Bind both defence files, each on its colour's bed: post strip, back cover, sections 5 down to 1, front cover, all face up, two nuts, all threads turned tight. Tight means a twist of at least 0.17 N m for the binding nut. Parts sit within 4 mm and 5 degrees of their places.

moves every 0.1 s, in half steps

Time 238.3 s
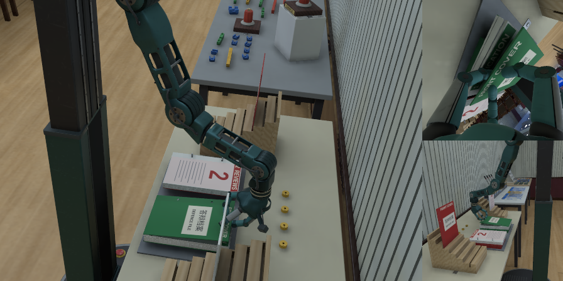C535 R531772535441580509421440512020t500497647i523513636m477513636e496690559

Rt500499500i500500501m500500501
Rt500499500i501501500m499501500
Rt500498499i502501500m498501500
Rt500498499i503502500m497502500
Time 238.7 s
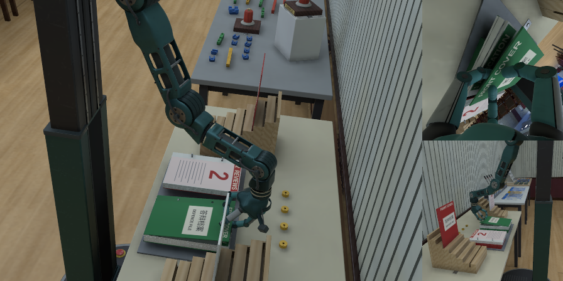C535 R531772535441580509421440512023t500494648i524514636m476514636e497690559

Rt500495498i504502500m496503500
Rt500485495i507504504m493504505
Rt500480492i505503503m495503504
Rt500480489i502501500m498501501
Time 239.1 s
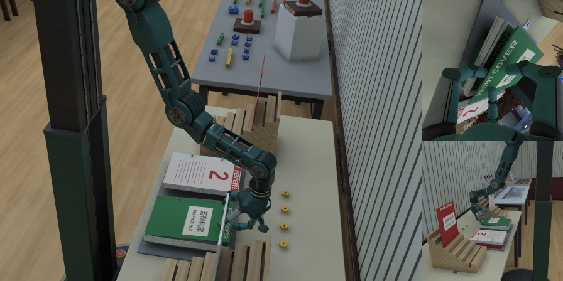C535 R531772535441580509421440512044t500478642i530517639m470517640e497690559

Rt500486487i498499497m502499497
Rt500493489i496498497m503498496
Rt500503499i496498499m504498498
Rt500507504i496498499m504498499
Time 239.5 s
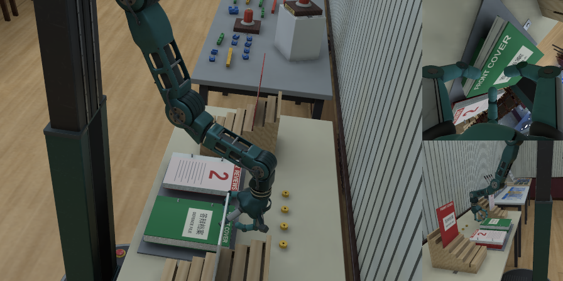C535 R531772535441580509421440512043t500470632i526515637m474515637e497690559

Rt500508506i496498500m504498500
Ri496498500m504498500
Ri496498500m504498500
Ri497498500
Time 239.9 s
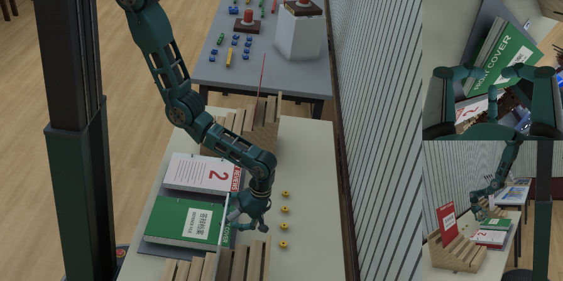C535 R531772535441580509421440512032t500477637i522513636m478513636e497690559

Rm502499500
R511500500501500497500
R525498497499500492500
R535484495499500487500
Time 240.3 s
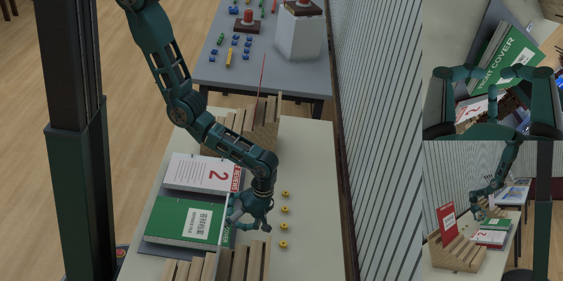C535 R534771534444582508419443512030t500477637i520512636m479512636e497689559

R536464493499500485500
R535442480497500482500
R530422465498500479500
R526406450499500475500
